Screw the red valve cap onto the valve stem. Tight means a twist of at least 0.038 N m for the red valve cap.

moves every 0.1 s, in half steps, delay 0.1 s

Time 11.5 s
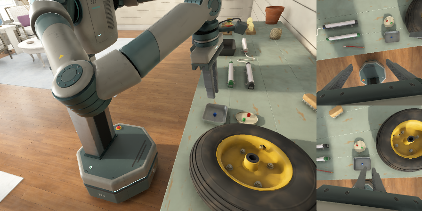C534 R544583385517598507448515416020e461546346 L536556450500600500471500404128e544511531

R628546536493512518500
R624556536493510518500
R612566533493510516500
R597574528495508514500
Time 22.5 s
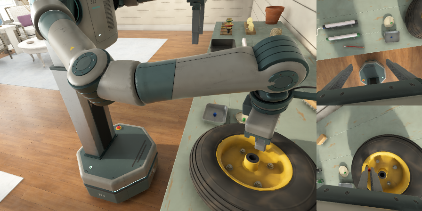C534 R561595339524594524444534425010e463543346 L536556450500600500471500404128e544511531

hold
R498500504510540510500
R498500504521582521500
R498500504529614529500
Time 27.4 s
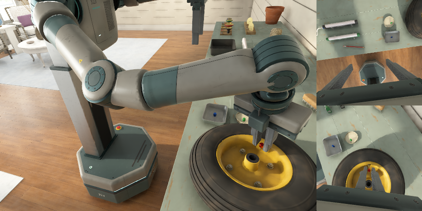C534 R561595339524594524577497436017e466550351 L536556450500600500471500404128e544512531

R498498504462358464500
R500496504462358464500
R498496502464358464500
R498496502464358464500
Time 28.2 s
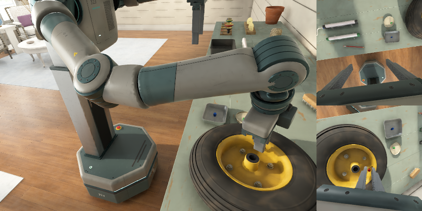C534 R561595339524594524548467581017e464546348 L536556450500600500471500404128e544512531

R498496502462358464500
R496498502462358464500
R498498504464358464500
R498496504464358464500e508496506
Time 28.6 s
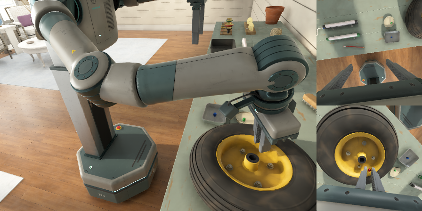C534 R561595339524594524468484593017e463544347 L536556450500600500471500404128e544512531

R498496504464358464500
R498498504462358464500
R498498502462356464500
R498496502462356464500
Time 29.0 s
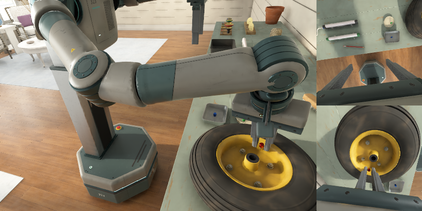C534 R561595339524594524410513541017e463543347 L536556450500600500471500404128e544511531

R498496502464358464500
R498496502466372467500
R496498502471390471500
R498498504479424481500
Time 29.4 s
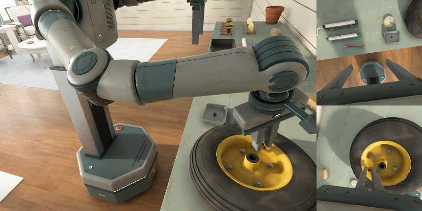C534 R561595339524594524411532467017e463542346 L536556450500600500471500404128e544511531

R498498504487456489491
hold
R498496502
R498496502500498500500
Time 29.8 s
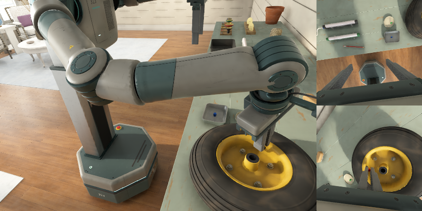C534 R561595339524594524421534449010e463542346 L536556450500600500471500404128e544511531

hold
hold
hold
R498496502510542510500
R498496502521584521500
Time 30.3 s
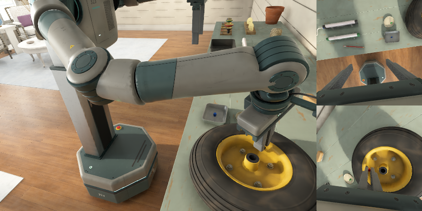C534 R561595339524594524420533450010e463542346 L536556450500600500471500404128e544511531

R498496502529616529500
R498496502534628533500e511510512
R498496502534632533500
R498496502534634535500
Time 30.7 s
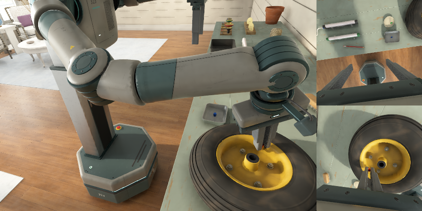C534 R561595339524594524403522511010e463543346 L536556450500600500471500404128e544511531

R498496502534634535500
R498496502536636534500
R498496502536636534500
R496496502534634535500
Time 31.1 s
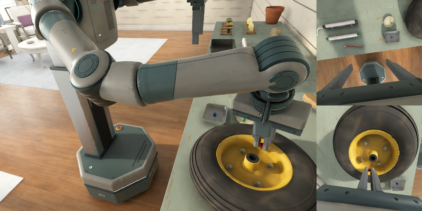C534 R562595339524594525437496577010e464544347 L536556450500600500471500404128e544511531

R496496502534634535500
R496496502534634535500
R496496502534634535500e511510512
R496496504534634535500
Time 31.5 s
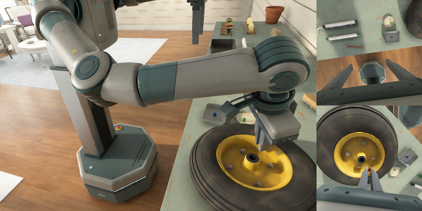C534 R562595339524594525509473596010e464545348 L536556450500600500471500404128e544511531

R496496504534634535500
R496496504534634535500
R496496504534634535500
R496496504534634535500
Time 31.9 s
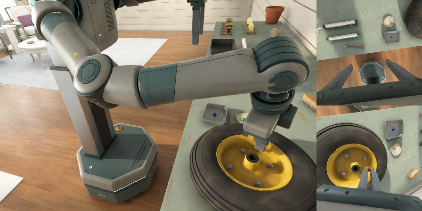C534 R562595339524594524576466555010e464547348 L536556450500600500471500404128e544511531

R498496504536634534500
R498496504536634534500e515510515
R498496504536634534500
R498496504534634535500
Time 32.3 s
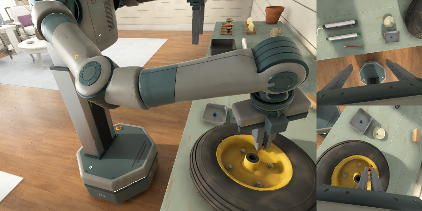C534 R561595339524594525596480481010e465548350 L536556450500600500471500404128e544512531

R498496504534634535500
R498496504534634535500
R498496504536634534500
R498496504534628533500
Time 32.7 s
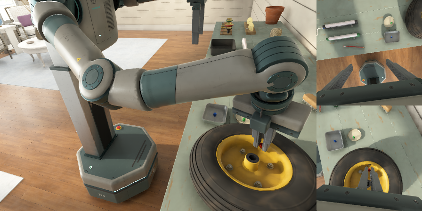C534 R561595339524594524557506418010e466550351 L536556450500600500471500404128e544512531

R498496502525592523500
R498496502513552511500
hold
hold
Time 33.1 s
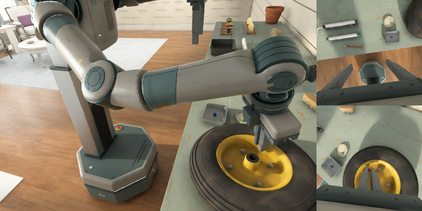C534 R561595339524594524511522403010e466551351 L536556450500600500471500404128e544512531

hold
R498496502500500500500
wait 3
R498496504500500500507
hold
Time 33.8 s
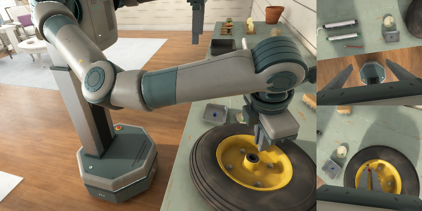C534 R561595339524594524509523403010e466551351 L536556450500600500471500404128e544512531

hold
hold
R498498502494476494500
R498498502483432483500
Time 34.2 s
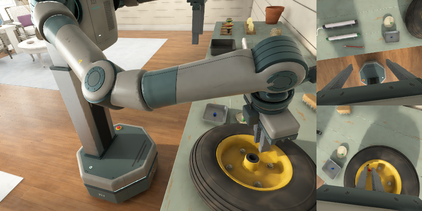C534 R561595339524594524510523403017e467551351 L536556450500600500471500404128e544512531

R498496502473394471500e504492500
R498496502466370465500
R498496504462362464500
R498496504462358464500
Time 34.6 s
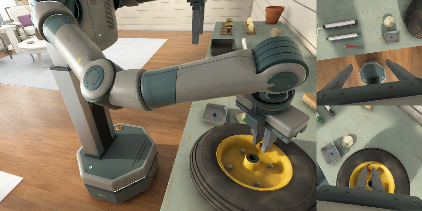C534 R561595339524594525563504423017e466549350 L536556450500600500471500404128e544511531

R498496502462356464500
R498496502462356464500
R498498502462356462500
R498498502462356462500
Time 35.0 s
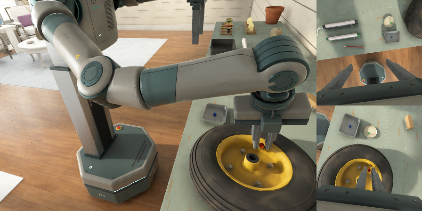C534 R561595339524594524597477494017e465547349 L536556450500600500471500404128e544511531

R498498502462356462500e506494500
R498496504462356464500
R498496504462358464500
R498496504462358464500
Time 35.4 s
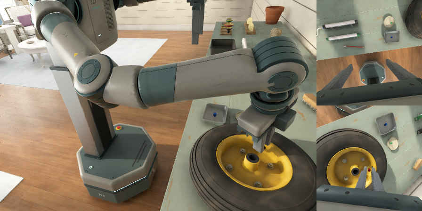C534 R561595339524594524563466570017e464546348 L536556450500600500471500404128e544512531

R498496502464356464500
R498496502464356464500
R496498502464356464500
R496498502462356462500
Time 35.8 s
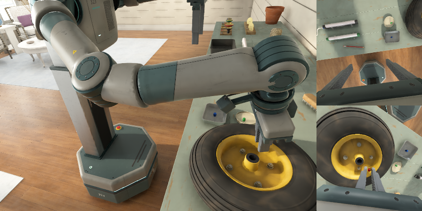C534 R562595339524594524485479597017e464544347 L536556450500600500471500404128e544511531

R498496502462356462500
R498496502462356464500
R498496504462356464500
R498496504462356464500e510498506
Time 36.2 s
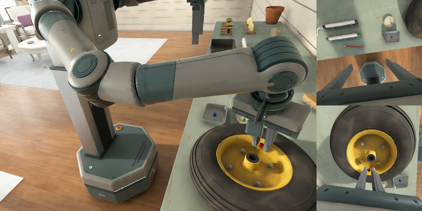C534 R561595339524594524418507556017e463543346 L536556450500600500471500404128e544511531

R498498504462356464500
R498498504462356464500
R498498502462356464500
R498496502462358464500
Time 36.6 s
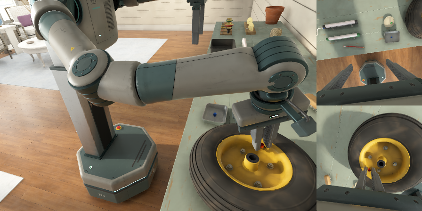C534 R561595339524594524408530476017e463543346 L536556450500600500471500404128e544512531

R498496502466366465500
R498498502469380469500
R498498502477408477500
R498496504485444485500
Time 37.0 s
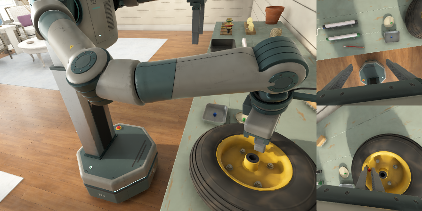C534 R562595339524594524455533417017e463542346 L536556450500600500471500404128e544512531

R498496504492472492491
hold
hold
hold
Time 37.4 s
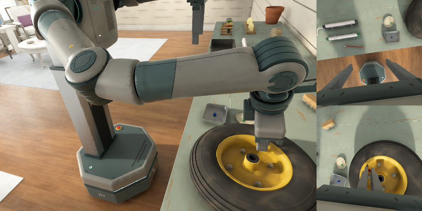C534 R562595339524594524472531409011e463541345 L536556450500600500471500404128e544512531

hold
hold
R498496504511540512500
R498498504521582521500
R498498504529614529500
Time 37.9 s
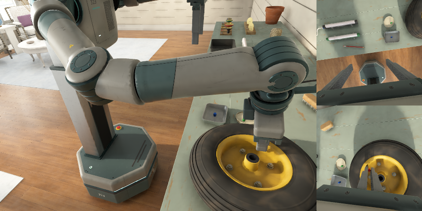C534 R562595339524594524455533417011e463541346 L536556450500600500471500404128e544512531

R498496504533626531500
R498496504534630533500
R498496504536630532500e513510511
R498496504534630533500
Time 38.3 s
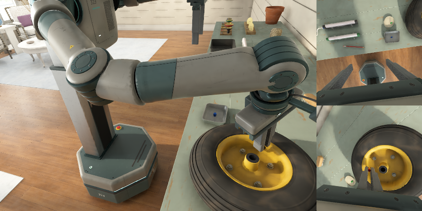C534 R562595339524594524408530475011e463542346 L536556450500600500471500404128e544512531

R498496504534630533500
R498496504534630533500
R498496504536632532500
R498496504536632532500
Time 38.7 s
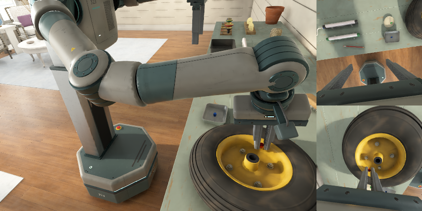C534 R561595339524594524413510548011e464543347 L536556450500600500471500404128e544512531

R498496504534632533500
R498496504534630533500
R498496504534630533500
R498496504534630533500e513510511
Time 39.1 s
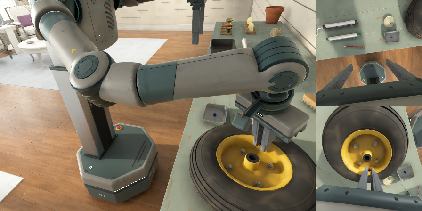C534 R562595339524594524469484594011e464544347 L536556450500600500471500404128e544512531

R498496504534632533500
R498496504534632533500
R498496504534632533500
R498496502536632532500
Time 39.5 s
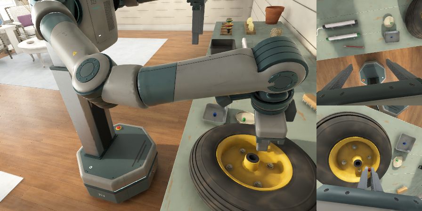C534 R562595339524594524543468584011e464546348 L536556450500600500471500404128e544512531

R498496502536630532500
R498496502534630533500
R498496502534630533500
R498496502534632535500e517510517
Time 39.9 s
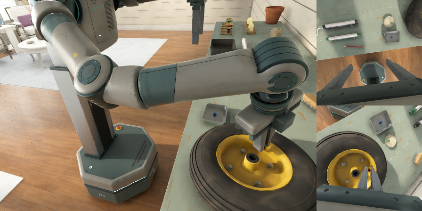C534 R562595339524594524592470526011e465547348 L536556450500600500471500404128e544512531

R498496504534632535500
R498496504534632535500
R498496504534632533500
R498496502534630533500
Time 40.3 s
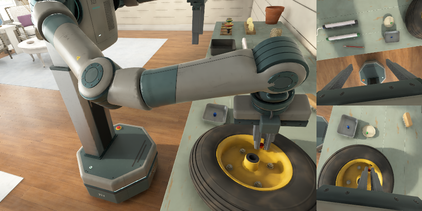C534 R562595339524594524587490451010e466549350 L536556450500600500471500404128e544511531

R498496502534630533500
R498496502534630533500
R498496504531624531500
R498496504523590523500
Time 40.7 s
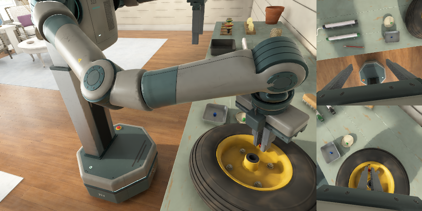C534 R562595339524594524532516407010e466550351 L536556450500600500471500404128e544511531

R498496504513552513500
hold
hold
hold
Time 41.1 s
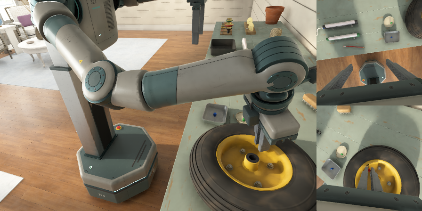C534 R562595339524594524509522403010e467551352 L536556450500600500471500404128e544511531

R498496502
hold
hold
R498496502500500498507
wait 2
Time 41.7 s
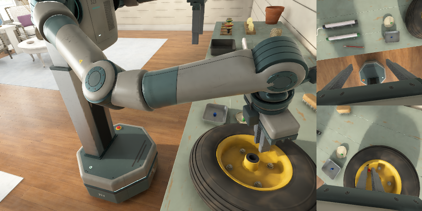C534 R562595339524594524509522403017e466551351 L536556450500600500471500404128e544511531

hold
R498498504494476494500
R498498504483432483500
R498498504473394473500
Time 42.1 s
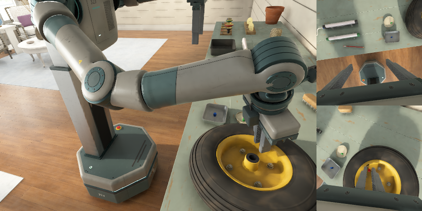C534 R562595339524594524522519404017e466551351 L536556450500600500471500404128e544512531

R498496502466370467500
R498496502464362466500
R498496502462358464500e504490500
R496496502462358464500
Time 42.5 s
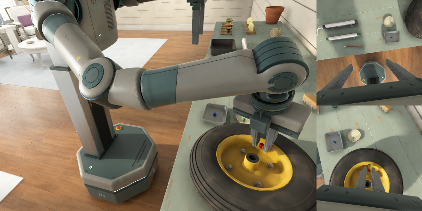C534 R562595339524594524583493445017e466548350 L536556450500600500471500404128e544512531

R496498504462358464500
R498498502462358464500
R498496502464358462500
R498496504464358464500
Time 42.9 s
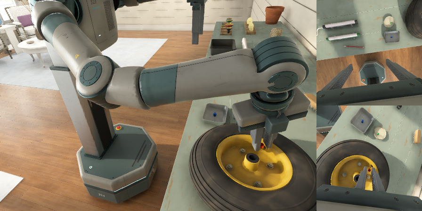C534 R562595339524594524593470524017e465547349 L536556450500600500471500404128e544512531

R498496504464358464500
R498496504462358464500
R498498502462358462500
R498496502462358464500
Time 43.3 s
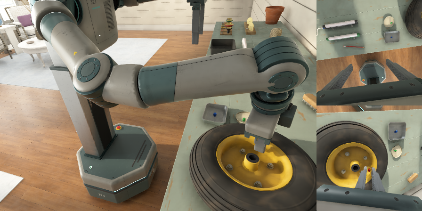C534 R562595339524594524539468586017e464545348 L536556450500600500471500404128e544512531

R498498502464356464500e508494506
R498496502464356464500
R498498504464356464500
R498496504462358464500
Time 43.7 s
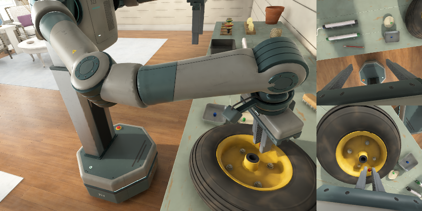C534 R562595339524594525458487590017e464544347 L536556450500600500471500404128e544512531

R498496502462358464500
R498496502462358464500
R498496504464358464500
R498498504464358464500
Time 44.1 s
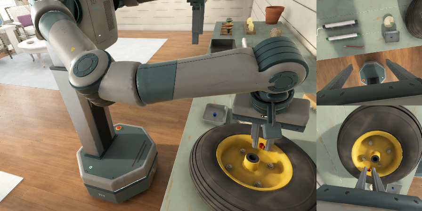C534 R562595339524594524406516532017e463543346 L536556450500600500471500404128e544512531

R496498502464364466500
R496498502469378469500
R498496502475406475500
R498496502485440485500
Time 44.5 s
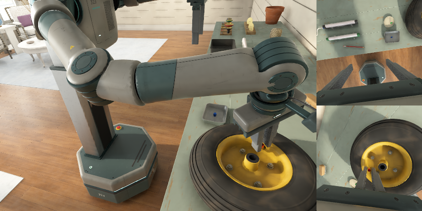C534 R561596339524594524414532461017e463542346 L536556450500600500471500404128e544512531

R498496502492470492490
hold
R498498504498496498500
hold
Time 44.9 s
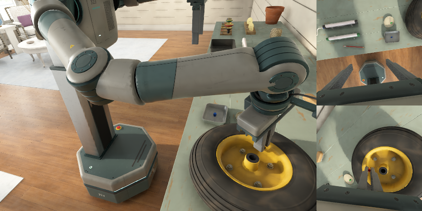C534 R562595339524594524421533449010e463542346 L536556450500600500471500404128e544512531

hold
hold
R498498504511542512500
R498498504523584523500e511508514
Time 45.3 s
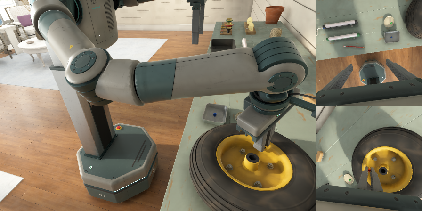C534 R562595339525594524418533453010e463542346 L536556450500600500471500404128e544512531

R498498504531616531500
R498498504534628533500
R498498504534632533500
R498498504534634535500
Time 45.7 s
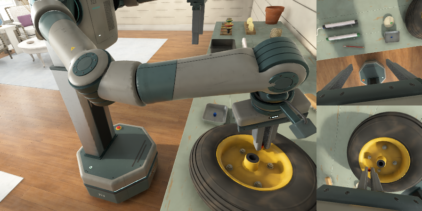C534 R562595339524594524404519521010e463543346 L536556450500600500471500404128e544512531

R498498504536634534500
R498498504536634534500
R498498504536634534500
R498498504534634535500e511508512
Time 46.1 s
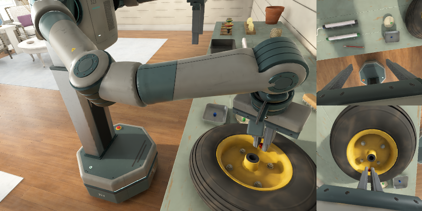C534 R562595339524594524444493583010e464544347 L536556450500600500471500404128e544512531

R498498504534634535500
R498498504534634535500
R498498504536634532500
R498498504536634532500
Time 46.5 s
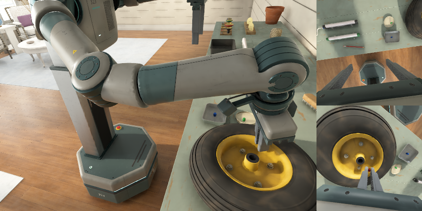C534 R562596339524594524519471594010e464545348 L536556450500600500471500404128e544512531

R498498504536634534500e509512514
R498498502534634535500
R498498502534634535500
R498498502534634535500
